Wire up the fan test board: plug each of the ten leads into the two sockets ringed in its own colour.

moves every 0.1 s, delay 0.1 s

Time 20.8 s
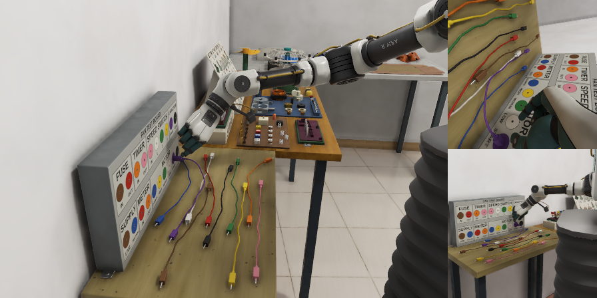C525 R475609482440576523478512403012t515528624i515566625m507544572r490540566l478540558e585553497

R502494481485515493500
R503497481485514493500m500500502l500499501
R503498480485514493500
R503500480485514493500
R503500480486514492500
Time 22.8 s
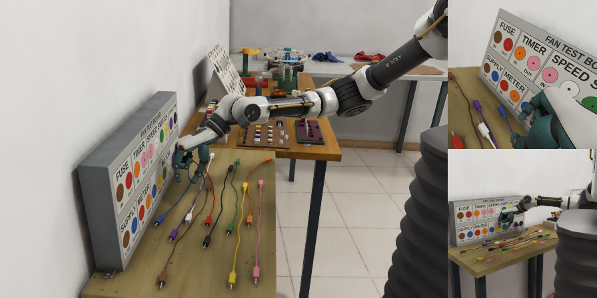C525 R478615447483593467407474474012t515528624i515566625m507544574r490540566l478539560e588572483

R502505483485513492500
R502505483485514492500
R502506482486514493500
R502506482486514493500
R501507483485514493500
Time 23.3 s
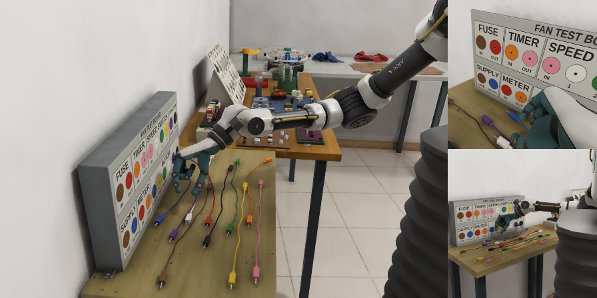C525 R478618439484585449402483501012t515528624i515566625m507544574r490540566l478539560e590578476

R501508484485514493500
R500510484485514493500
R499512484486513493500
R498512486487512493500
R498508490491508495500
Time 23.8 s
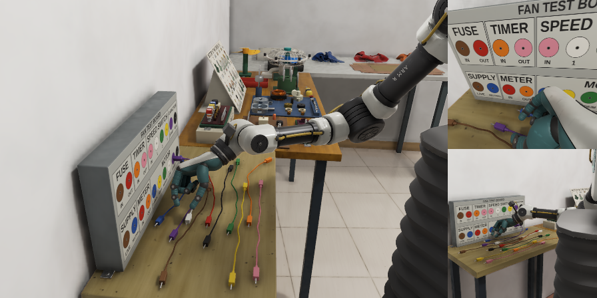C525 R478623431481573434403497525012t515528624i515566625m507544574r490540566l478539560e591583468

hold
hold
hold
R492505485
R483512471
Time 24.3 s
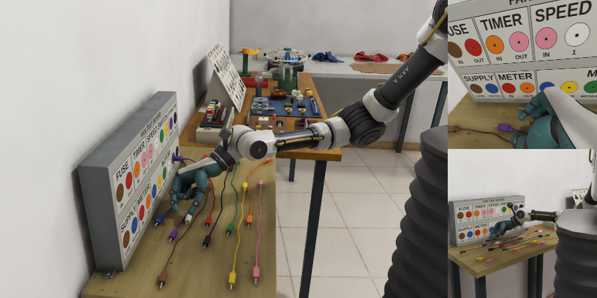C525 R477624429480571432404500528012t515528624i515566625m507544574r490540566l478539560e590584465

R483516469
R490516480501500500500
R497514493
R500511499
R501506501
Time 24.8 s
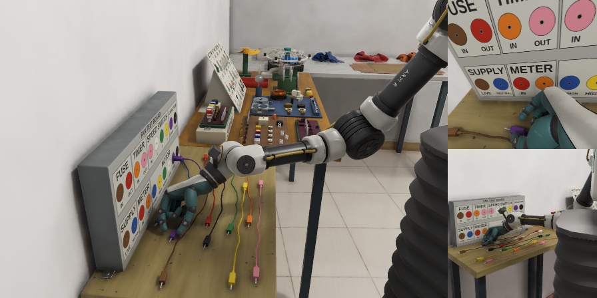C525 R471632421480571432404500528012t515528624i515566625m507544574r490540566l478539560e585586453

R502502500
hold
Rt499500500
hold
Rt499504500i500496500
R501498499
Rt499504500i500496500
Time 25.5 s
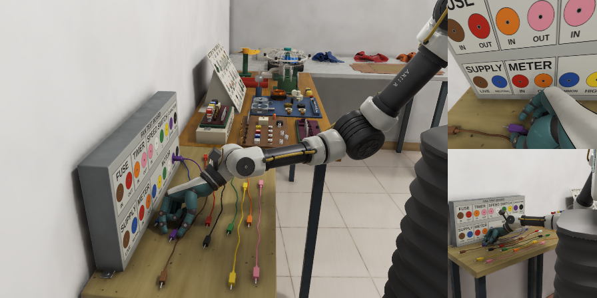C525 R472633421480571432404500528010t516529624i516564625m507544574r490540566l478539560e585586453

Rt499504500i500495500
Rt499504500
R501499500t499505500i500495500
Rt499505500i501495500
Rt499502499i500498499
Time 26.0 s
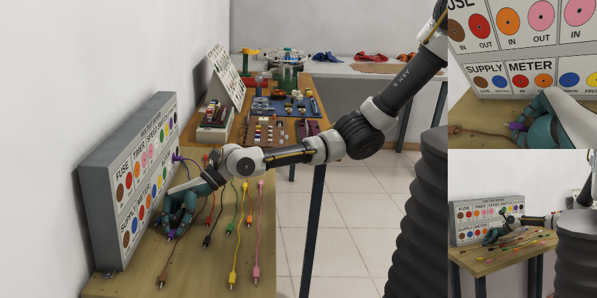C525 R472633421480571432404500528002t516534625i516559626m507544574r490540566l478539560e585586453

Rt499507497i501494497m500499499r500500499l501500499
R501498499t500511496i502490496m500500497r500500497l501500497
R501491499500502500500t499508498i501493498
R501481500499505499500t499504499i501496499m500500497r500500497l501500497
R502469502499511499500m500500497r500500497
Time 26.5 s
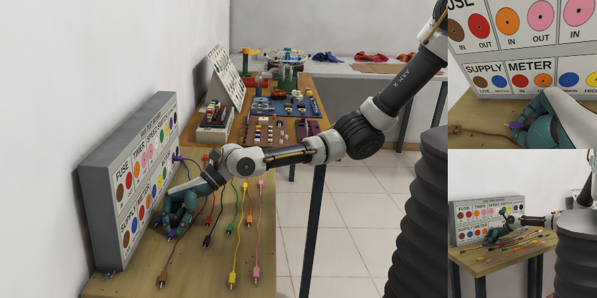C525 R472631421479571433404500530001t515535624i516558625m507544572r490540563l479539557e586586453

R503462507498515499500m500500497l500501498
R506462514498519499500t501505498m500500497r500501498
R507464523497521499500t501506498i500494498m500500497r500501498l500501499
R510469531497522498500t501508498i501492498m500500497r500501498l500501498
R510473536497522498500i501491497m500500497r500501498
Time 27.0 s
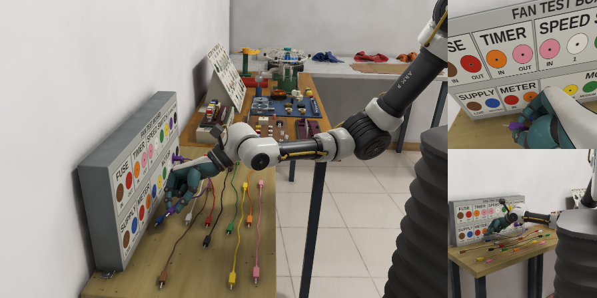C525 R473616428463569438416504554001t516535624i516558625m507544567r490541560l478540554e592588459

R511477541497523498500t501510497r500501498l500501498
R511479542497523499500t501511496i501490496m500501498r500501498
R512480544498523499500i502490496r500501498l500501498
R512480544498522499500
R511480544498522499500m500500499r500501499
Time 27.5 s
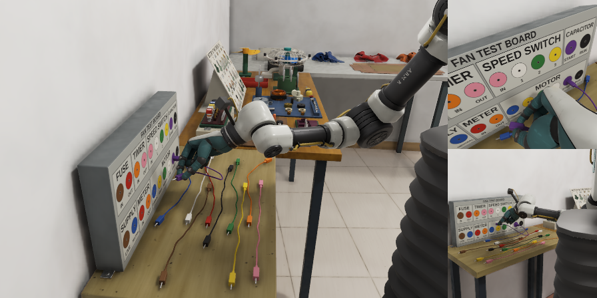C525 R478606448445568452441508580001t516535624i516557625m507545564r490542557l478542551e597583472

R510481544498523499500
R509482544498523499500
R508482543498523499500
R507482543498523499500
R506482542498522499500t502509498i501491497
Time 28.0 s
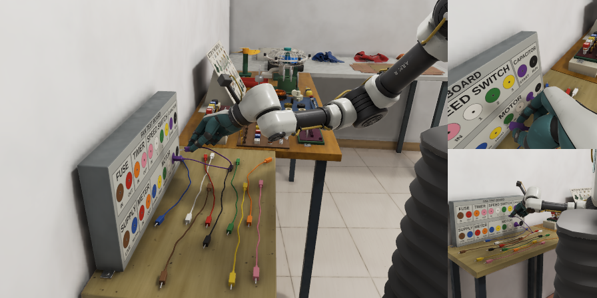C525 R482598470432568473474512596001t516535624i516557625m507545563r490543556l478542551e596574485

R504484540498522498500t502510497i501490496
R501485538498522498500i501490497
R494488532498520498500t501507498i501493498
R487491525498517498500t500508498i501492498
R482496513498512498500t500504499i501495499m500500501l501500501
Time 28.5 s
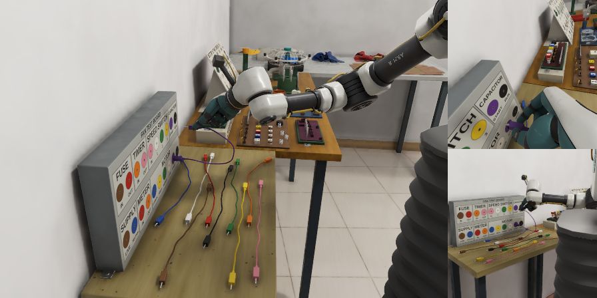C525 R482591488428569494507516598001t517535624i516558625m507545563r490543556l478542551e589569487

R482499504499508498500m500499502r500500501l501499502
R488500499i501495498m500499503r500499502
Rl500499502
hold
hold
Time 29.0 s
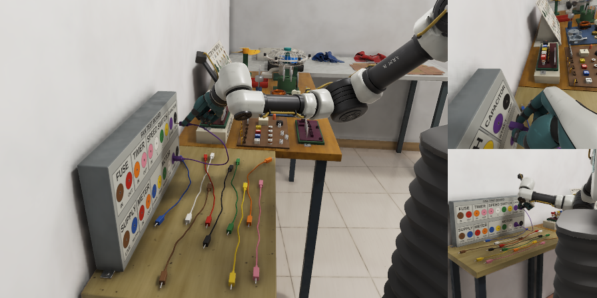C525 R476591491429570500517517597001t516535624i516558625m507544566r490542558l478541553e583572479

R498498500500498499500
R494498500500497498500
R492497501500497498500
R493498500
R495498500
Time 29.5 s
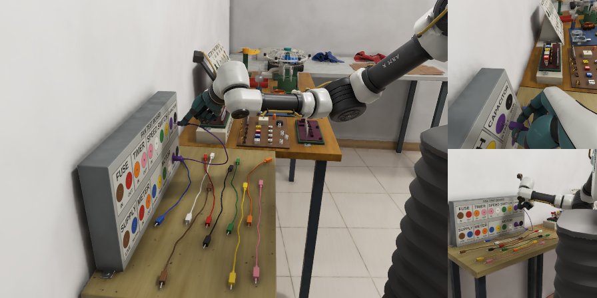C525 R474591492431572498515517597001t516535624i516558625m507544566r490542558l478541553e581571478

R496499499
R497498500
hold
hold
Rt501505498i501494498r500500501
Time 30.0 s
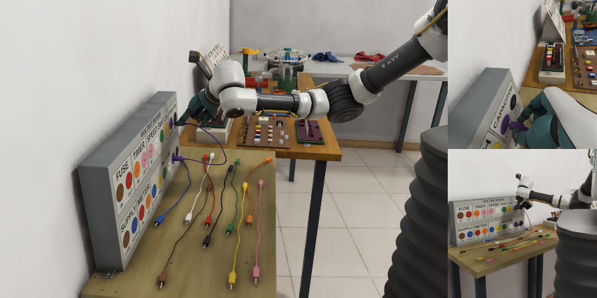C525 R472591492431572498514517597001t516535624i516558625m507544566r490542558l478541553e580572477

Rt501504499i501495499
Rt501505499
Rt501508498i501491497
R500498498t502514496i502486495r500500499
R498498498500501500500t502520493i503480492m500500499r499501498l500501499
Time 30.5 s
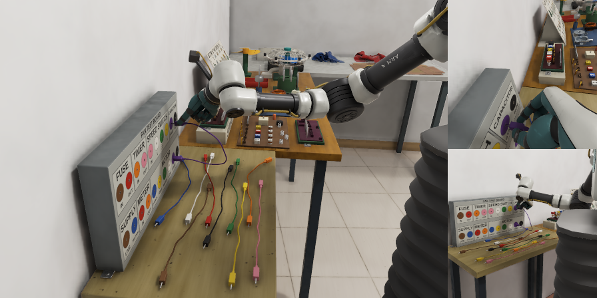C525 R472591492431572498514517597001t516535624i516558625m507544566r490542559l478541553e580572477

R496498498500504499500t501512496i502488495m500501498l500501498
R493498498500507499500t502514495i503485494r500501498
R491498497500508499500t503517493i504482492m500501498
R490499496500508499500t504520492i504479491
R489499496500507499500t504522491i503476489
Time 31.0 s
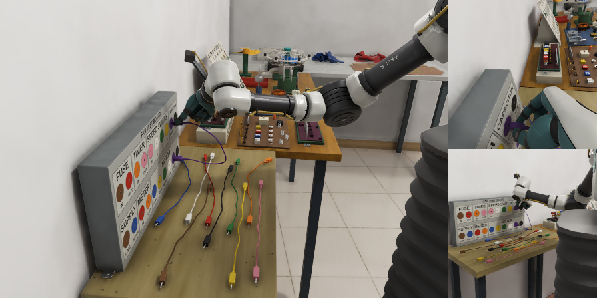C525 R470591492432573504523517596000t515537623i518557625m507545563r490543557l478542552e574573469

R488499496500507499500t506524490i504473487
R487499496499506499500t508526489i506472486
R487499496499505500500t506526489
Rl500500499
hold
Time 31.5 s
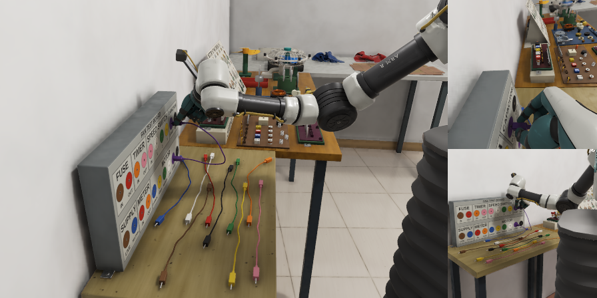C525 R469591491434575510534517593000t510539623i516558625m507545563r490543556l478542551e568571462

R491501497500499501500
R491501497
hold
R490500497500501501500
R490499496500502501500
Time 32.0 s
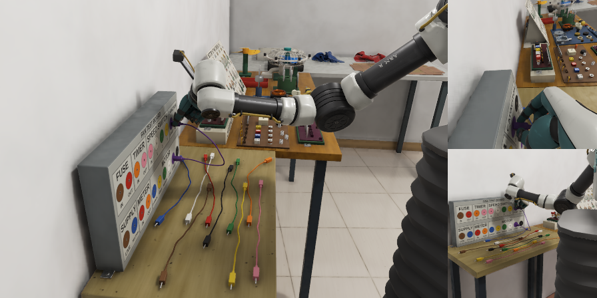C525 R467591491434575511534516593000t509539622i516559625m507545563r490543556l478541551e568571461

R489499496500502500500
hold
hold
hold
R499500498
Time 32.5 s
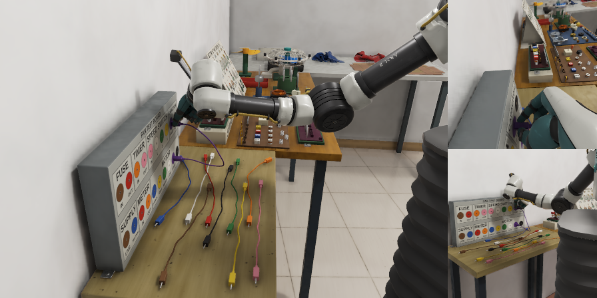C525 R467591491436575513537516591000t508540622i516559625m507545563r490543556l478541551e566570459

R506500499
R507500499
R505500499
Rt507525489i505472487
hold
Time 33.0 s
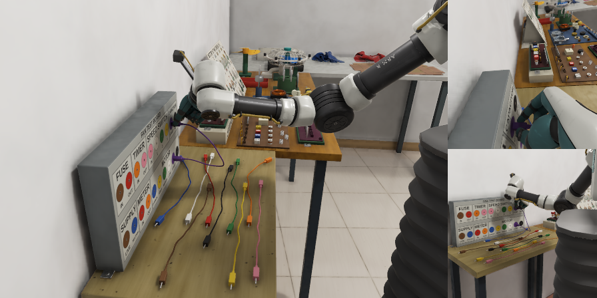C525 R468591491434575512536516592000t510539623i516558625m507545563r490543556l478541551e569572462

hold
R502499499t503513495i501485494
Rt499500500i499500500
Rt499498500i499502500
R504498499t500497500i500504500
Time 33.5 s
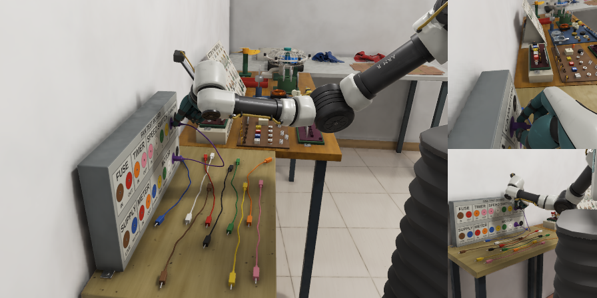C525 R468591491434574512536516592001t510537623i516560626m507545563r490543556l478541551e569572462

R508494500t502492500i500507499m500500502r500499502l500499501
R514487500500499501500t504492501i499507500m500498506r500498504l501498505
R521480497501496502500i499503500m499500506r500499503l501499504
R526477491501493502500m499500506r500499506l501498504
R524480481502488501500t502499500m500499505r500499505l501499504
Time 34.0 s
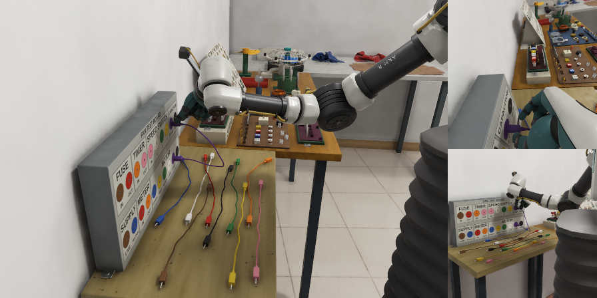C525 R474587491433574511533516593012t513528624i515567625m506544569r490541560l478540555e575573470

R520488473503484501500r500499505
R513500466503480501500m500500502r500500502l500501503
R508509462503479502500m500500502r500500501l500500501
R503518460503478502500l500500501
R501525461503478502500
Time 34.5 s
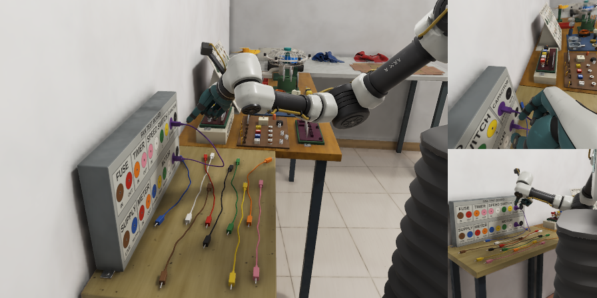C525 R480586476431572495506512599012t515528624i515567625m507543574r490540566l479539559e586577473

R499530461503477502500
R498533462503477502500
R497535462503477502500
R496537463503478502500
R495538463503478502500
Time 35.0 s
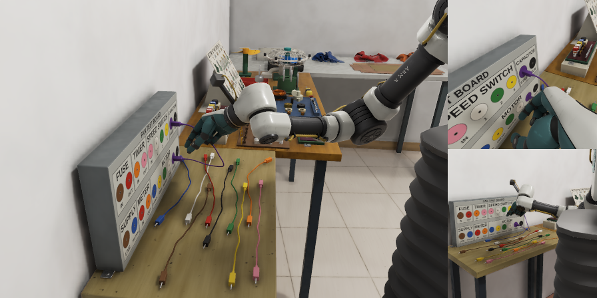C525 R479601458435571474470507595012t515528624i515567625m507543574r490540566l479539559e595586466

R494539464503478502500
R493537467503479502500
R492534471502481502500
R491528478502484502500
R491523485501488502500
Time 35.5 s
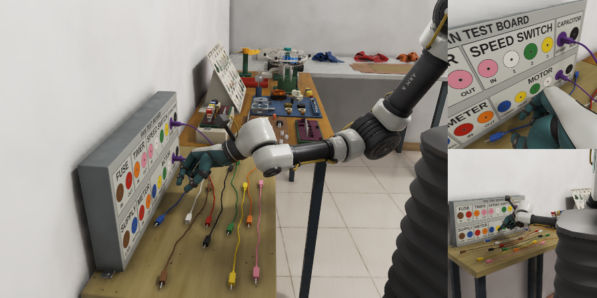C525 R476619442444571457440502580012t515528624i515567625m507543574r490540566l479539559e597590457

R494513492501493502500
R497504496500497501500
R500499499
hold
hold
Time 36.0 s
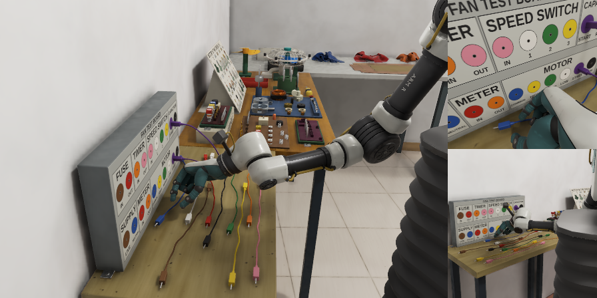C525 R474624439447570453433500574012t515528624i515567625m507543574r490540566l479539559e596590455

hold
R490505493500498500500
R480511486500497500500
R472515481500496500500
R473515483501497500500
R482513488
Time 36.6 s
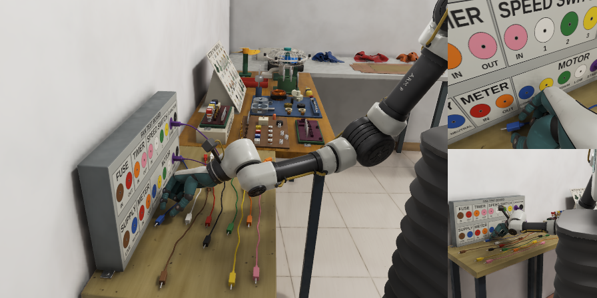C525 R465629434449571450430500571012t515528624i515567625m507543574r490540566l479539559e587588447

R493511495500498500500
R502507500500492500500
R506502503500485500500
R507498503500481500500
R507498503500480500500t499502500i500497499
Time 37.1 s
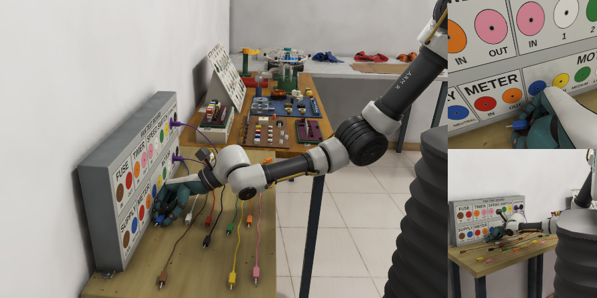C525 R464633433458571443420500559012t516528624i515567625m507543574r490540566l479539559e584587449

R507498501500479500500t500505499i501493498m500500497r500500498l500501498
R507498501501480500500i501495499r500500497l501500497
R504498500500484500500t499504499i500496499m500500497r500500497l501500497
R501498501500490500500t499496501i499504501m500500502r500500502l500500502
R499497500500495500500r500500502l500500502
